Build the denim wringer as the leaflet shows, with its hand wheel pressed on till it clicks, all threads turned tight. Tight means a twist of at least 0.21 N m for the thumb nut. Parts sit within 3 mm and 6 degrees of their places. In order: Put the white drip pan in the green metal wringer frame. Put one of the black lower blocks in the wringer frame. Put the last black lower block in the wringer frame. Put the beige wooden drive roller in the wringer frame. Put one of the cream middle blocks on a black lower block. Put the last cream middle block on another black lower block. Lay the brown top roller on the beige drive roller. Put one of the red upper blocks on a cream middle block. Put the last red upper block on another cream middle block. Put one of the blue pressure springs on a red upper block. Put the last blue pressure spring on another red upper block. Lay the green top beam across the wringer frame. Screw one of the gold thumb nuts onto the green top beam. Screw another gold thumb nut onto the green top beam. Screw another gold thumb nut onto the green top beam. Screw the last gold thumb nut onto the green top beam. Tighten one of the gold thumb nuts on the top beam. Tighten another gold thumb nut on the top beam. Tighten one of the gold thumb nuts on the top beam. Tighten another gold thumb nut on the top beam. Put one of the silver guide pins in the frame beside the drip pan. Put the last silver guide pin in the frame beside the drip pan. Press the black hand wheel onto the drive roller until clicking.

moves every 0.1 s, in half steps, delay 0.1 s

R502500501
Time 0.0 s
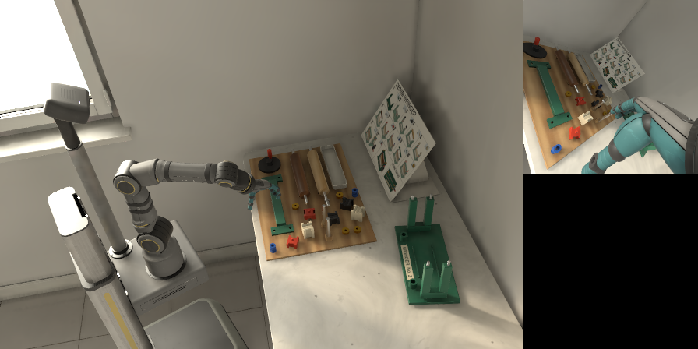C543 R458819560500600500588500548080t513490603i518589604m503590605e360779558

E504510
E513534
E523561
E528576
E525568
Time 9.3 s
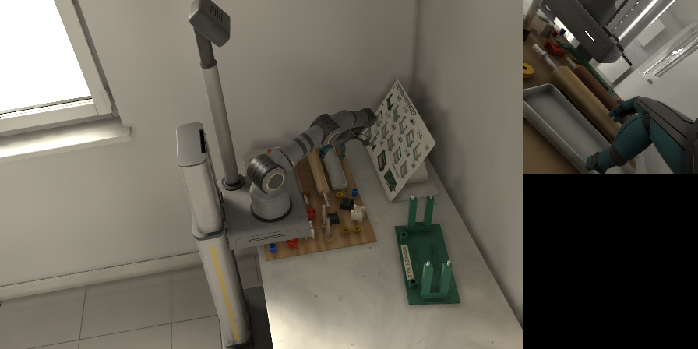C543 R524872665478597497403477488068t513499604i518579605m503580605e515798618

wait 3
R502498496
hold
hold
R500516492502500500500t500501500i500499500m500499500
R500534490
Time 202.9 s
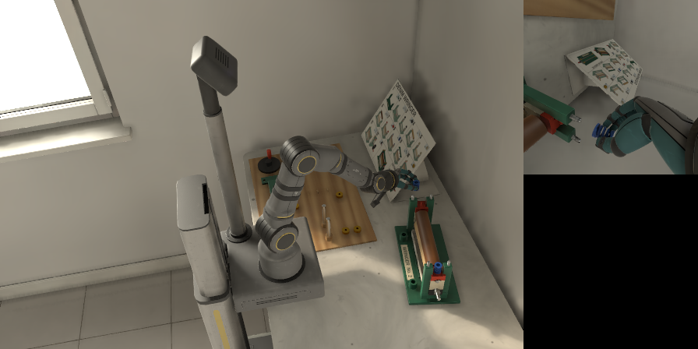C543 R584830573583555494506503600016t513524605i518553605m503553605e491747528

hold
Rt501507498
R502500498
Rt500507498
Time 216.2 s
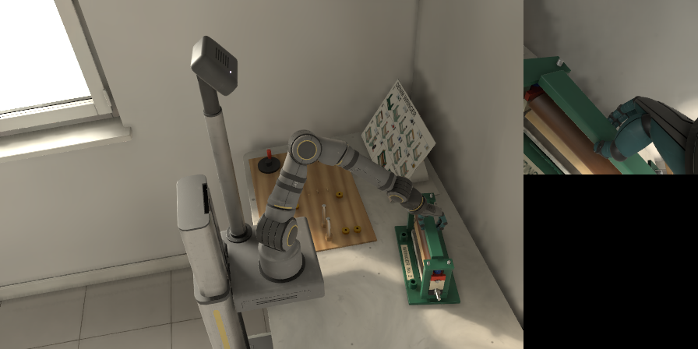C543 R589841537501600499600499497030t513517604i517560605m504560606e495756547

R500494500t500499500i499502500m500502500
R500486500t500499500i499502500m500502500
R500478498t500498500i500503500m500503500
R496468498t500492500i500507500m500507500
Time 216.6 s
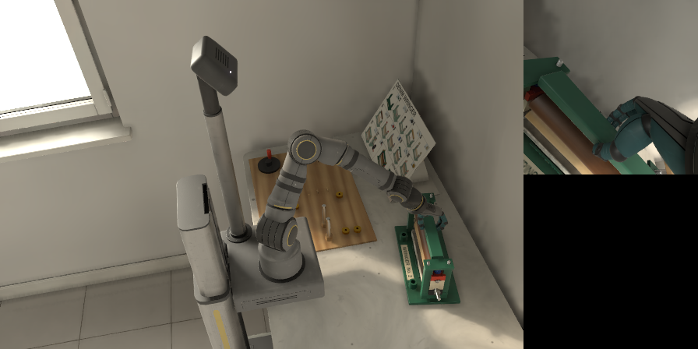C543 R588840537501600499600499497035t513515605i517562606m504562606e495755547

R494462500t500495500i501506500m500505500
R490460500t500497500i501503500
R488462500t500501500m500501499
R490474500m500500499
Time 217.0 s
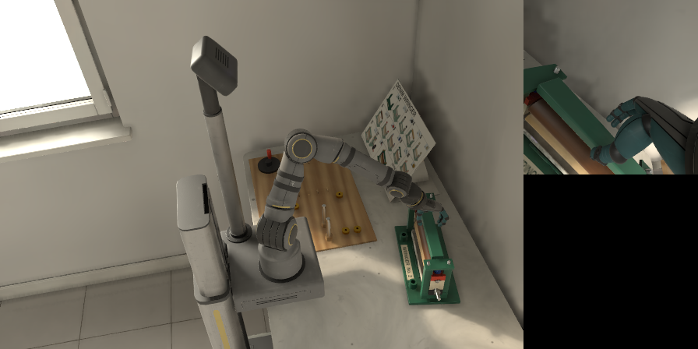C543 R588835537501600499600499497046t513509605i517568606m503568606e492754548

hold
hold
hold
hold
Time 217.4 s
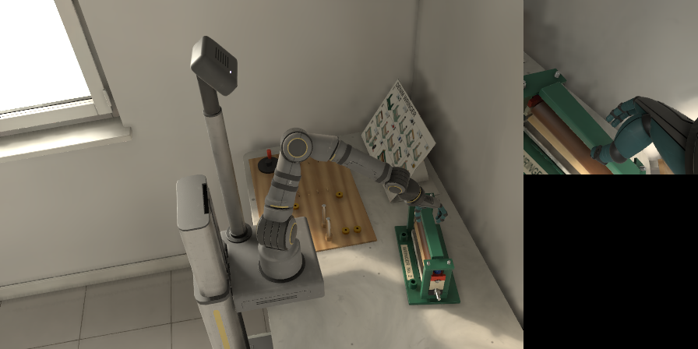C543 R586832537501600499600499497045t513510605i518568606m503568605e489753548

Ri500501500m500499500
Rt500495501i499506501m500492498
Rt499488500i497514500m501476483
Rt500482499i496518498m501471466
Rt500484498i496514497m501479463
Ri498508498
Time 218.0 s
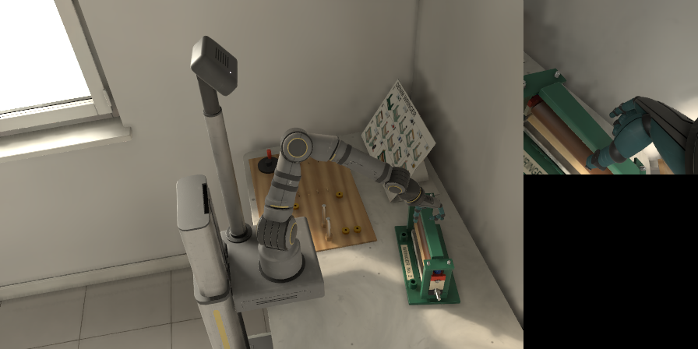C543 R586832537501600499600499497053t513496605i515584605m504540581e489753548

Rm501499490
Rm500500496
Rm500500498
R504490502502492502500t500505501i500495502
R508472512502480502500t500510501i500489501
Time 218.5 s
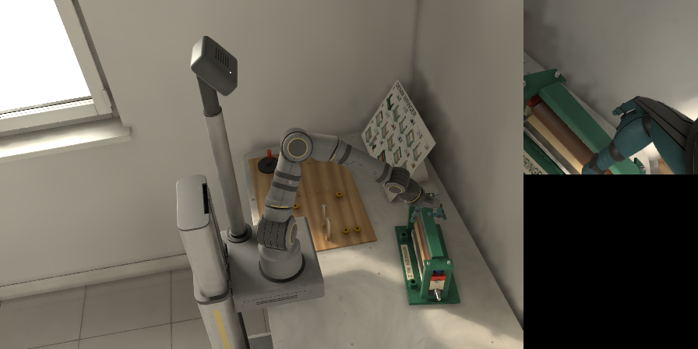C543 R586832537501600499600499497060t513490603i513589604m505537563e489753548

R507454524502460502500t500513501i500489501
R499440540500442500500t500512500i500489500
R483446550500430500500t500504500i500497500m500500499
R459466553500424500500i500498500
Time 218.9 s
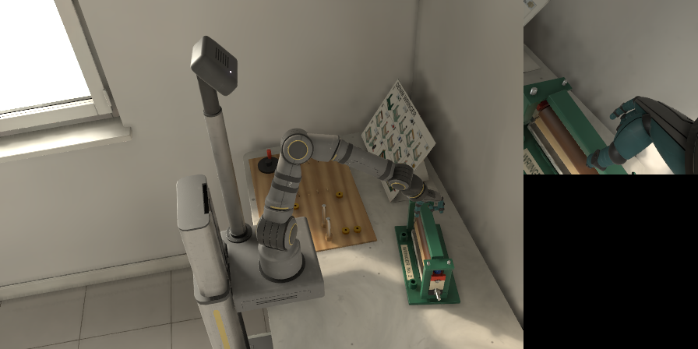C543 R587826540500600499599500514041t513503605i513577605m505537563e489751543

R435500556502424500500t500501500i500499500
R413532556502428500500t500507500i500494500
R401560558502434500500t500501500i500498500
R395580555500440502500t500501500i500498500
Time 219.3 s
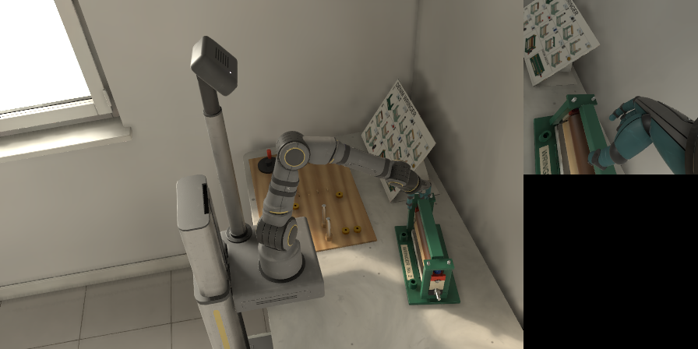C543 R579824549500600500585500553037t513505605i513573605m505537562e486746533

R395594555500446502500i500501500m500500501
R397600556500454502500
R403602554500460502500
R409604554500464500500
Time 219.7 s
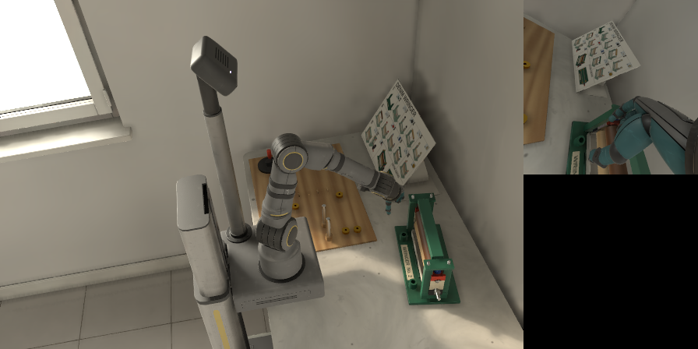C543 R562838559500600500564500577035t513507605i513572605m505537563e484745530

R413606554500466500500
R415610556500468500500
R421610554500472500500
R431606550502478502500
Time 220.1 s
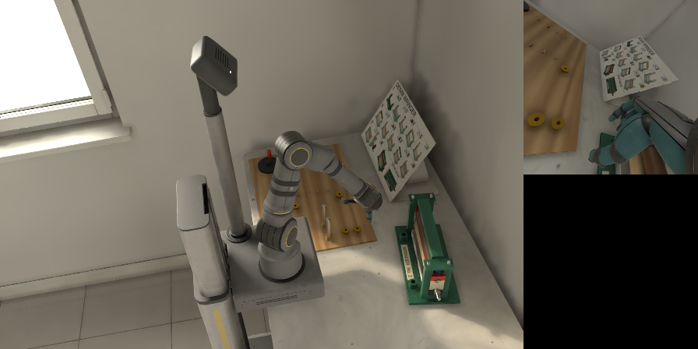C543 R547855568500600499548501588035t513507605i513572605m505537563e488748536

R445594543502486500500e528548575
R463576531e520544565
R478552517e513534546
R490526508500498500500e507520526
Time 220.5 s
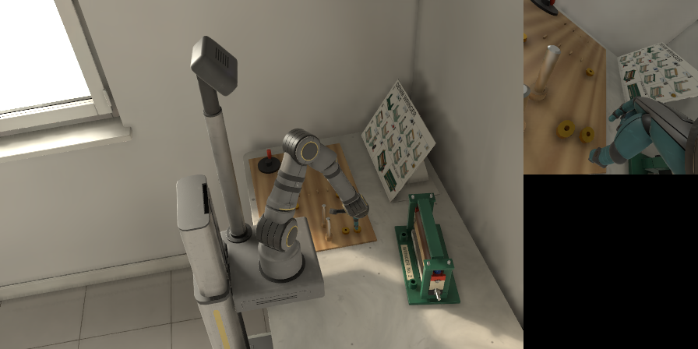C543 R537871576499600500539501592035t513507605i513572605m505537563e493755547

R498510502e504508510
hold
hold
hold
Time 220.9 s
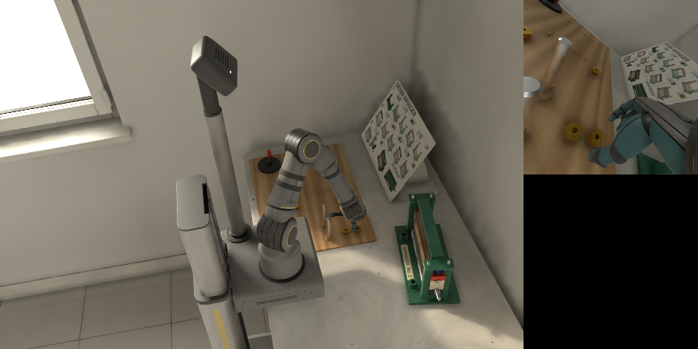C543 R536874577500600499538501592035t513507605i513572605m505537563e494757551

R504514500t500502500i500497500
R506528500502502500500t500504500i500495500
R506536500
R504532500t500504500i500495500
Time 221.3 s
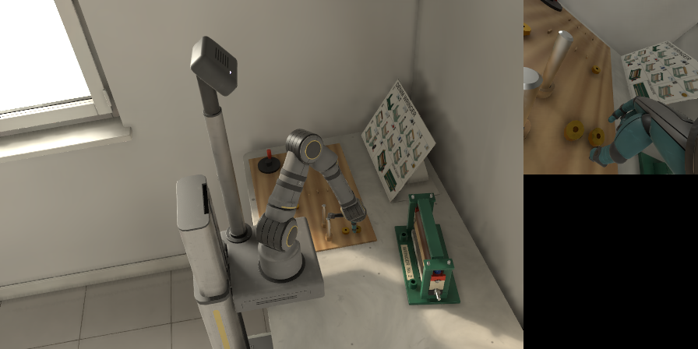C543 R536877577500600500539500592031t513509605i513569605m505537563e495759552

R502528500t500504500i500495500
R502524500i500495500
Rt500504500i500495500
R500508498t500504500i500495500
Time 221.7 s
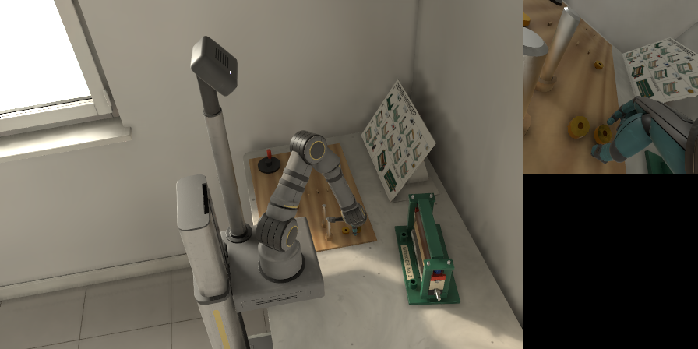C543 R537882577499600500539500592025t513513605i513563605m505537563e498763555

R500502498t499504500i499495500
Rt499505500i499495500
Rt500505500i500495500
Rt500505500i500494500
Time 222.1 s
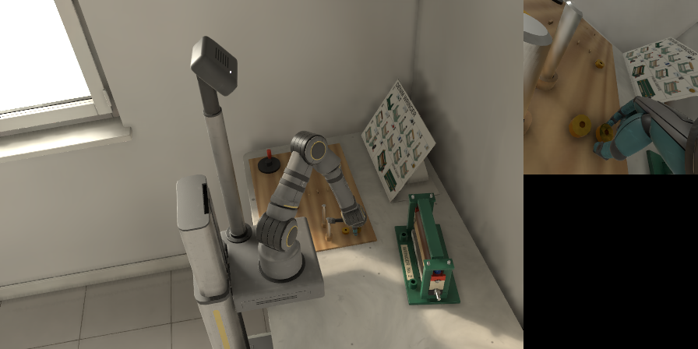C543 R537882577500600500539500592017t512518605i513558606m505537563e498764556

Rt500505500i500494500
Rt500502499i500498499
Rt500506498i501494498m500500499
Rt501510497i502491497m500500497
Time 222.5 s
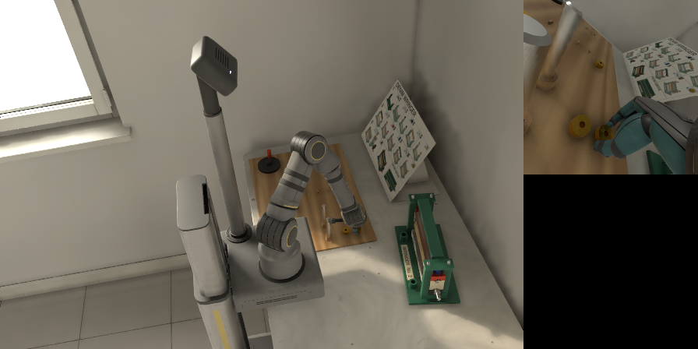C543 R537882577500600500539500592014t513520605i513555606m505537563e498764556

Rt501512497i502489497
R500496498m500500497
R500486498m500500497
R500470500500500498500
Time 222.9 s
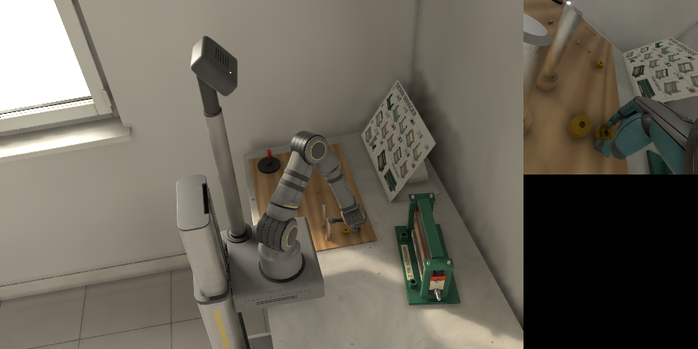C543 R537882577500600500539500592012t513521604i513554605m505537559e498764556

R506448508500508498500m500500497
R514428520500520498500
R517408536500536500500
R515388550500546500500m500500498
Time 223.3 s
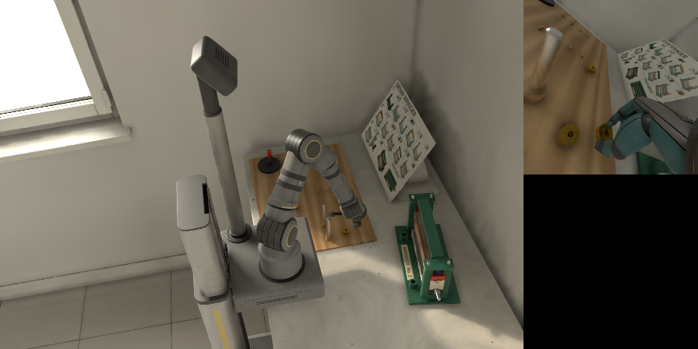C543 R537876578501600500542500591012t513521604i513554605m505537557e495759552

R507376556500554500500
R495370552500556500500
R489380540500554500500m500500498
R485396526500550500500
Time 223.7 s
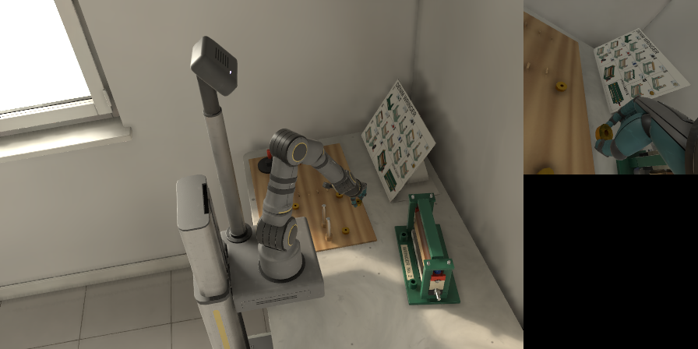C543 R539855588500600500568500573012t513521604i513554605m505537555e484748540

R490408510500546500500
R494410496500546500500
R512412480500544500500
R535420467500540500500
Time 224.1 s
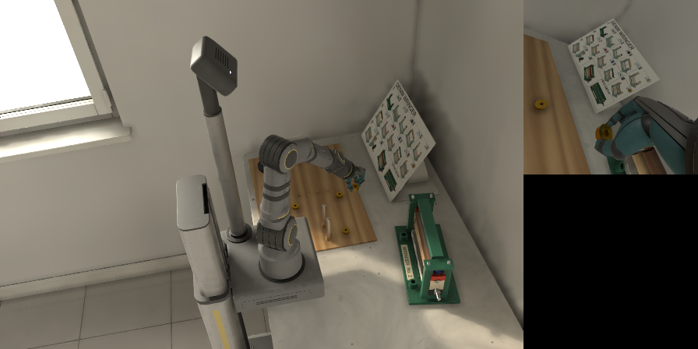C543 R537839590501600500585499553012t513521604i513554605m505537553e477744528

R559434459500530500500
R575450460
R587464460
R597474462
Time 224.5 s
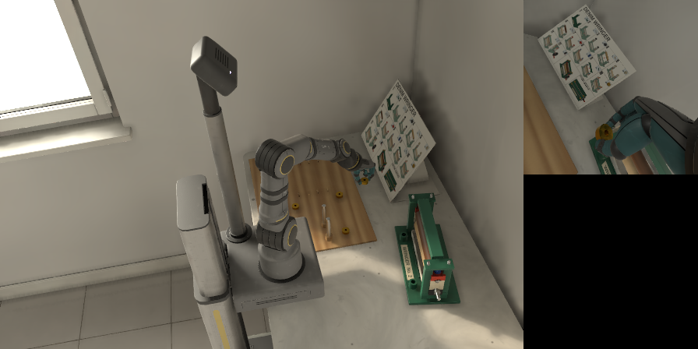C543 R546829584500600500592500538012t513521604i513554605m505537553e475743523

R609480461
R619486463
R633492463
R647500464500500500500
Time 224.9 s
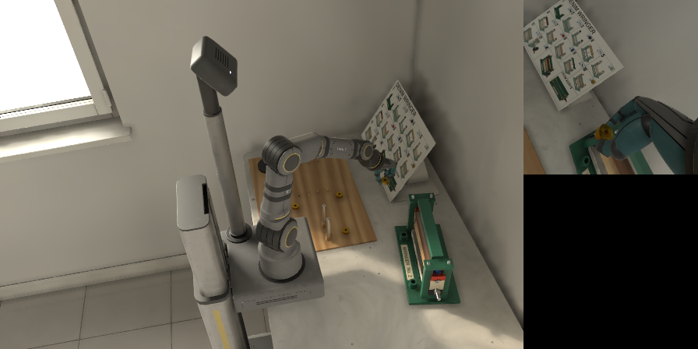C543 R560826579500600500593500538012t513521604i513554605m505537553e479744526

R655510466e603540532
R653524470
R633536475
R602544482
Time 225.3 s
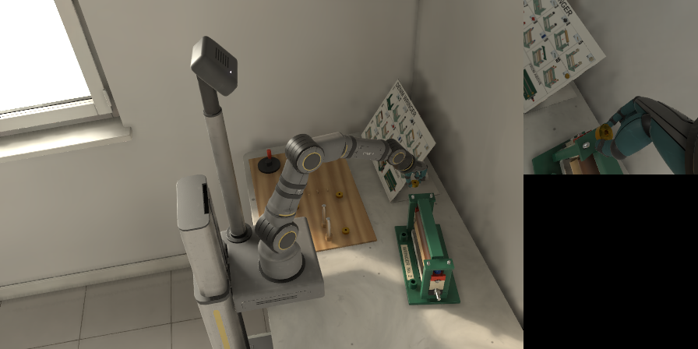C543 R587828573500600500593501538012t513521604i513554605m505537553e494749533

R564538490
R532524495
R512510498
hold
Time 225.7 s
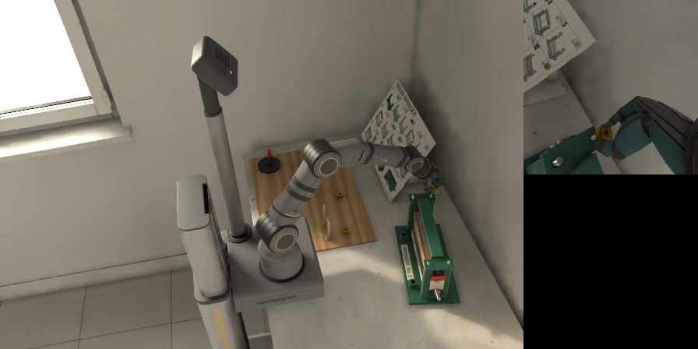C543 R597833571500600500593500538012t513521604i513554605m505537553e506756534

Rt502511498m500501499
hold
hold
R500504500502500496500
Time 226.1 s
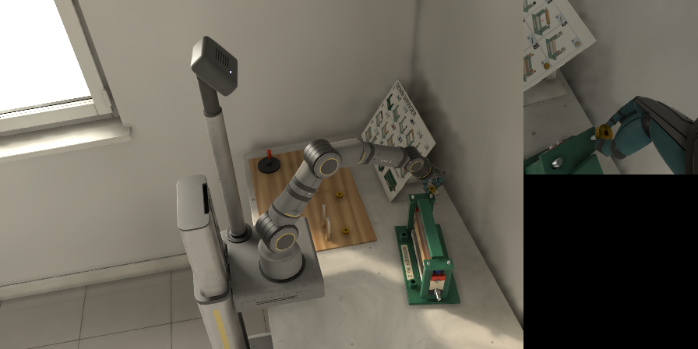C543 R597834571500600500593500538013t513521604i513555605m505538552e506757534

R500510500502500494500
R500514500502500494500
R502514500502500496500
R502512500
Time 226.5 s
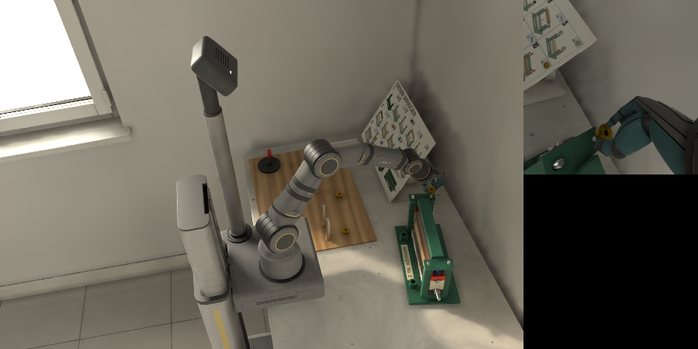C543 R598835571503600501592497538013t514521604i513555605m505538552e506757534

R502512498
R500512498
R500512498
R500512498
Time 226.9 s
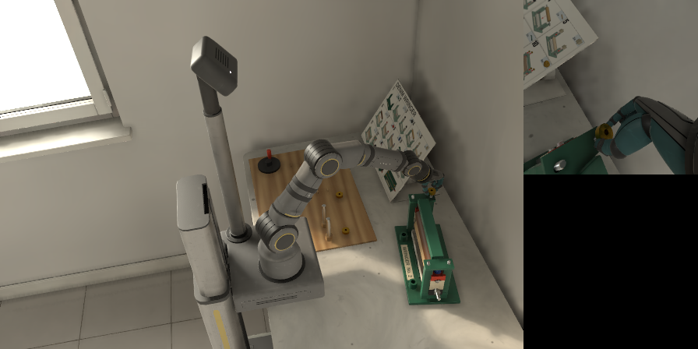C543 R598837572504600502592496538012t514521604i513555605m505538552e507757534

hold
hold
hold
R500498502496500508500t501508498i501492497
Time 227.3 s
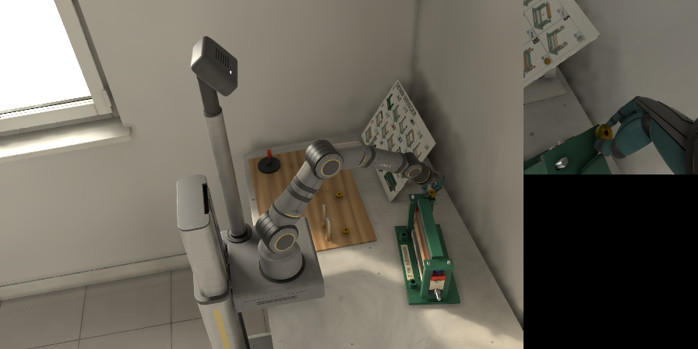C543 R598838571503600501592497538013t513521604i513555605m505538552e507757534

R500496502494500516500t500503499i500497499
R502494502491500522500t500499500i500501500
R502494502489500526500t500499500
R502492502487500530500t501498500i501501500
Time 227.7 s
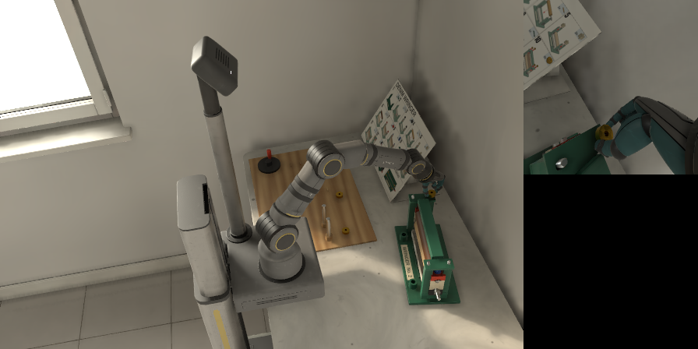C543 R598838572495600498592505538015t513520604i513556605m505538552e509759535

R502494502485500534500t501498500i501502500
R500496500489500526500t500495500i500506500m500500502
R494498494494500516500t500493500i500511500m500499505
R487500478i499508500m500498506
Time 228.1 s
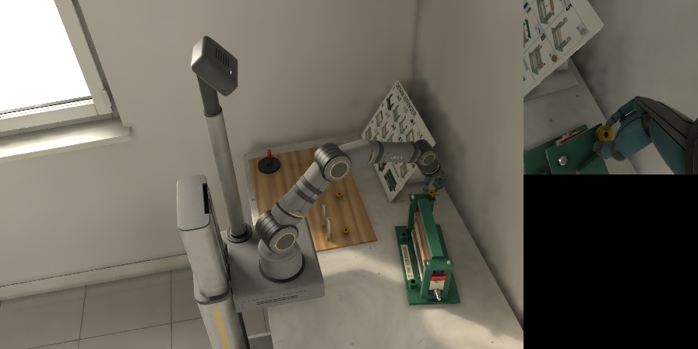C543 R597837572479597491590523537020t513517604i513561606m505538553e513764538

R479498463m500499506
R465498457t500499500m500500505
R451494461i500499500m500500504
R442488479i500494500
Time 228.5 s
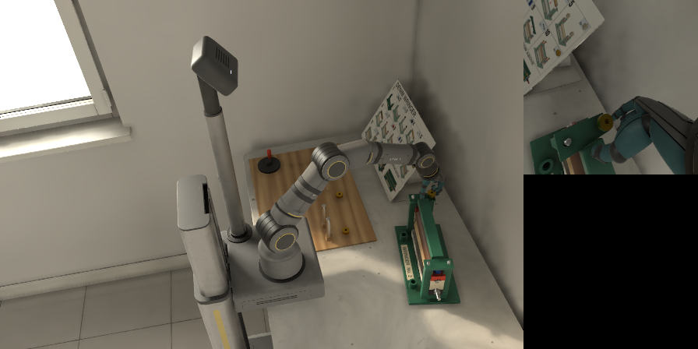C543 R594837567478597491590524537030t513512604i512573605m505537560e512762536

R446482505i502490500
R463490533i503489500
R489506548i503493500
R523514541i500499500
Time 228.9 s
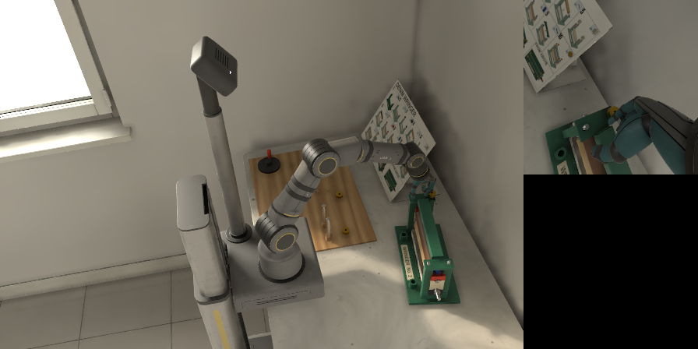C543 R586835568478597491590524537026t513512604i513565605m505536562e505756534

R547512529i500502500
R558506511i499503500
R558504491i499507501
R537504471i498508501
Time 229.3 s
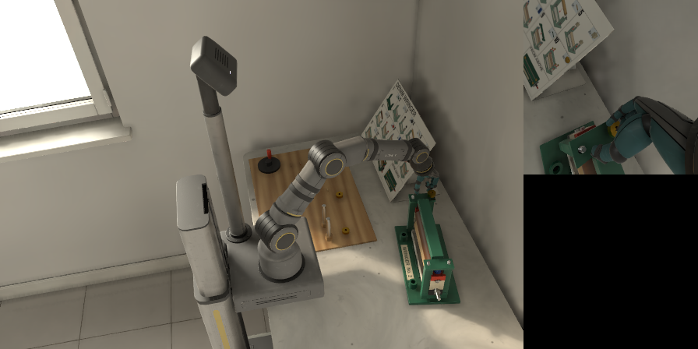C543 R592837573477597491590524537023t513512604i514561605m505536562e510761538

R509500454i498507500
R473498453
R451492459i500499500
R444486483i501496500
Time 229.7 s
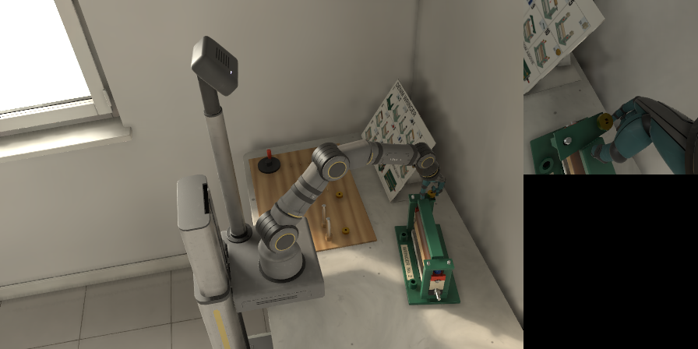C543 R595837568478597491590524537029t513512604i512571605m505536562e512762536

R448480507i502490500
R463490533i503489500
R487504548i503493500
R521514541i501498500
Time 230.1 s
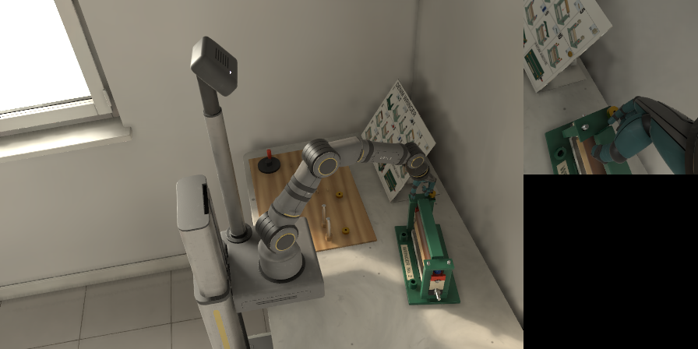C543 R587835567478597491590524536026t513512604i512566605m505536562e505756534

R547514529i500501500
R560508511i499502500
R558504493i499507501
R537502471i498509501
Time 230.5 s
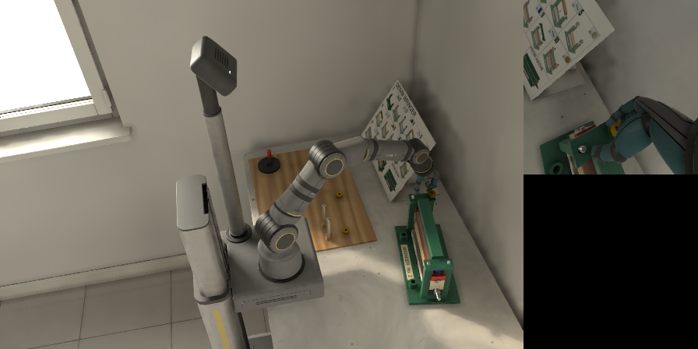C543 R592837573478597491590524537023t513512604i514560605m505536562e510761537

R509500452i498508500
R473496453i499502500
R451492461i500499500
R444486483i500495500
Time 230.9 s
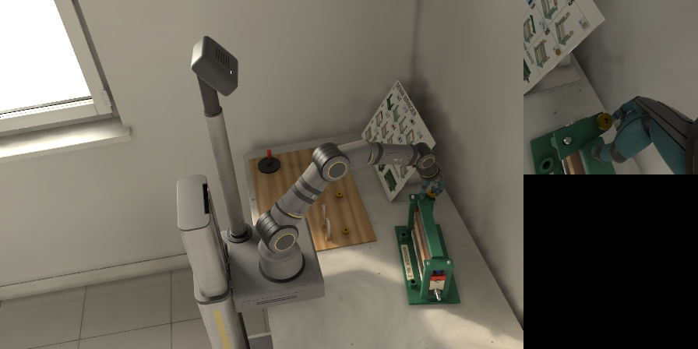C543 R594837567478597491590524537030t513512604i512573605m505536562e512762535

R448482507i502490500
R463490533i503489500
R487506548i503493500
R521514541i501499500
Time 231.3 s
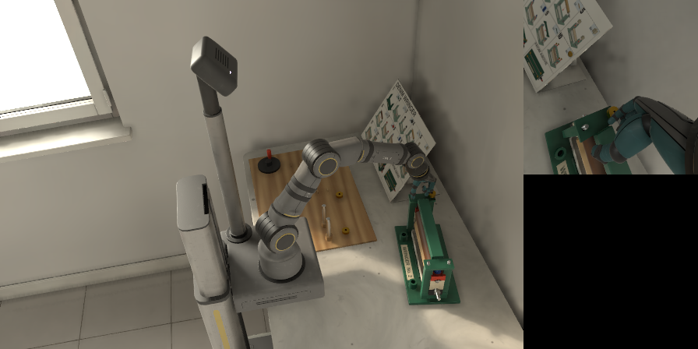C543 R586835568478597491590524537026t513512604i513565605m505536562e506756534

R547512529i500502500
R560506511
R558504493i499506501
R537504471i498507501
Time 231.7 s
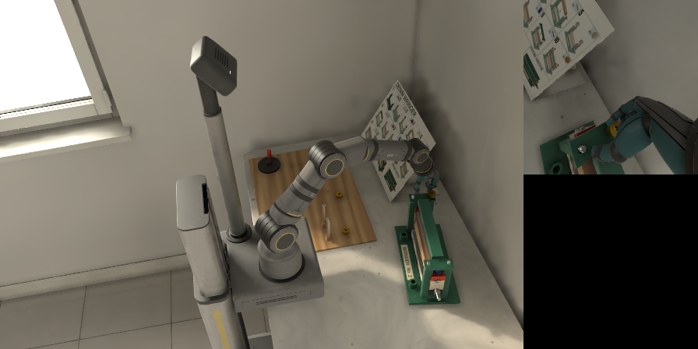C543 R592837573478597491590524537024t513512604i514562605m505536562e510761537

R507500454i498506500
R473496453i499502500
R451492459i500499500
R444486481i500495500
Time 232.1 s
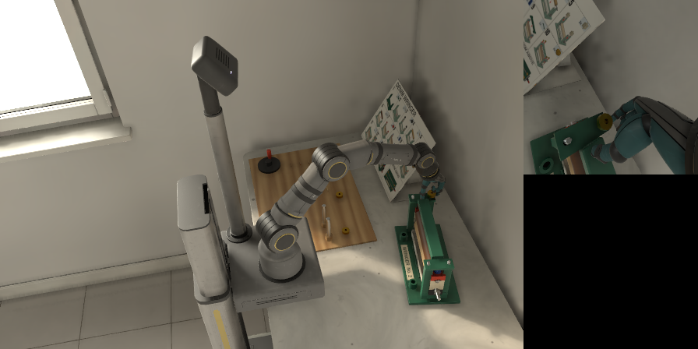C543 R594837567478597491590524537030t513512604i512574605m505536562e512762535

R446480503i502490500
R462480517i503488500
Ri503492500
Ri501499500
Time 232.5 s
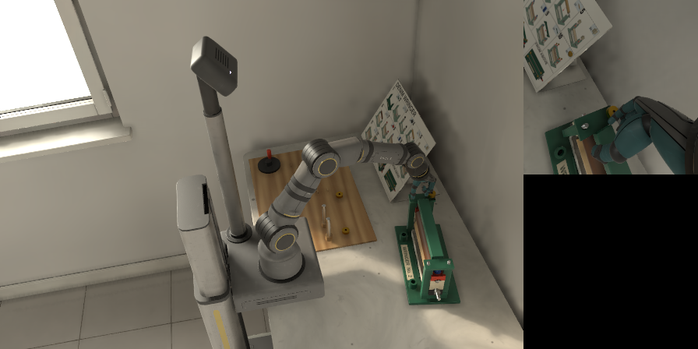C543 R586834567478597491590524537026t513512604i513565605m505536562e505756533

Ri500502500
hold
hold
R509500524
R521504545i500501500
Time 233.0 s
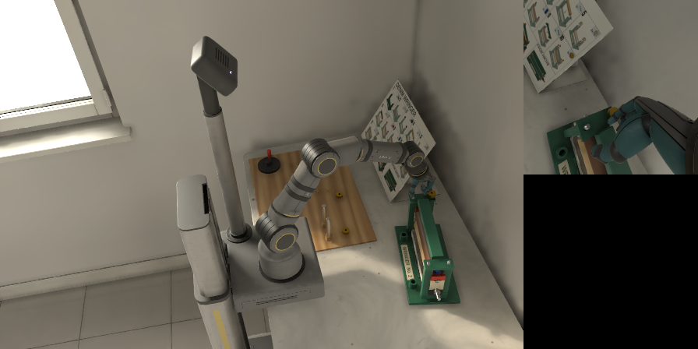C543 R586834567478597491590524537026t513512604i513566605m505536562e505756534

R535512547
R541520529
R540518499
R533512475
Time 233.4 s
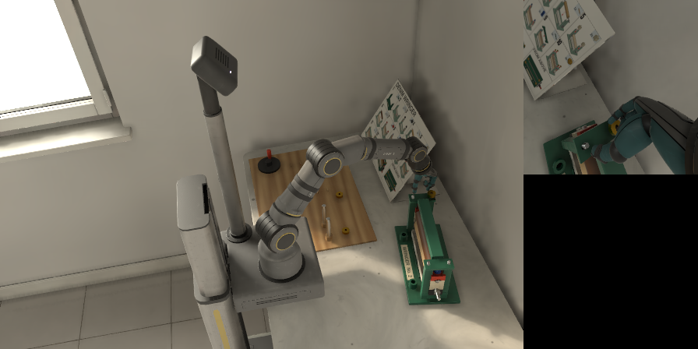C543 R590836573478597491590524537026t513512604i513566605m505536562e509760537

R523504455
R517500448
R525500465i498498500
R532500497i498494500
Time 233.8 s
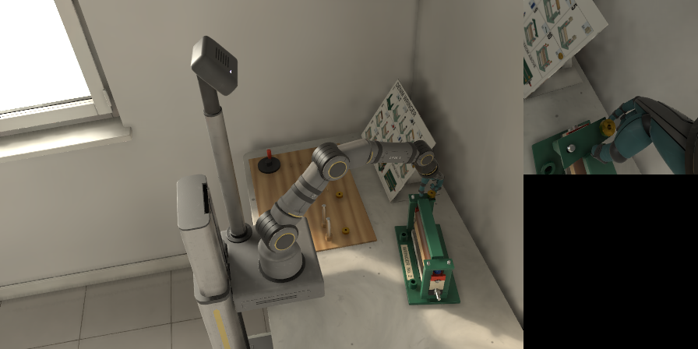C543 R595837569478597491590524537029t513512604i514571605m505536562e512762536

R521500535
R499500556i500499500
R471498545
R460498517
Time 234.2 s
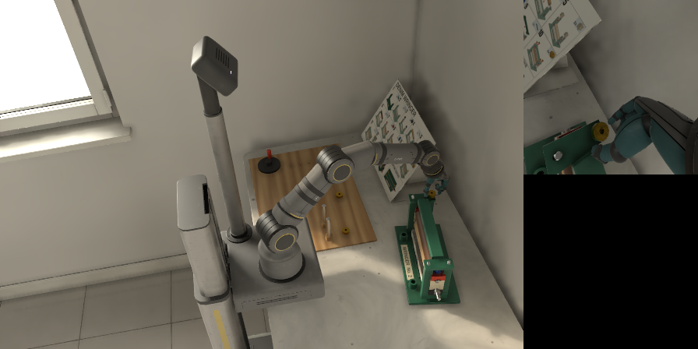C543 R598837571478597491590524537026t513512604i512566605m505536562e515766537

R474498485
R495498466
R509500452
R513500448
